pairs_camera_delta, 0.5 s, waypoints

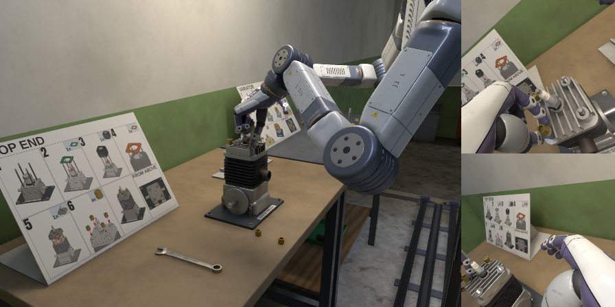R 102 -131 1166, -15 78 -61, -98 -5 18, 96, tips 15 -20 119, 21 114 120, 4 115 121, -13 115 117, -28 112 97. L 53 -33 973, 0 96 30, 90 12 -41, 0, tips 5 -38 125, 24 -55 125, 7 -45 71, -10 -41 62, -22 -41 56. Base. Camera 469, 0 -96 -29

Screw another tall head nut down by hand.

R: position x=+0 y=+0 z=+0 thumb thumb_x=+1 thumb_y=+0 thumb_z=+0 index index_x=+0 index_y=+0 index_z=-1 middle middle_x=+0 middle_y=+0 middle_z=+0 little little_x=+0 little_y=+0 little_z=+0 | L: position x=+0 y=+1 z=+0 grip=+8 thumb thumb_x=+10 thumb_y=+7 thumb_z=+0 index index_x=-8 index_y=-8 index_z=+0 middle middle_x=+0 middle_y=+0 middle_z=-1 ring ring_x=+0 ring_y=+0 ring_z=+0 little little_x=+0 little_y=+0 little_z=+0 | base forward=+0 left=+0 turn_left=+0.0
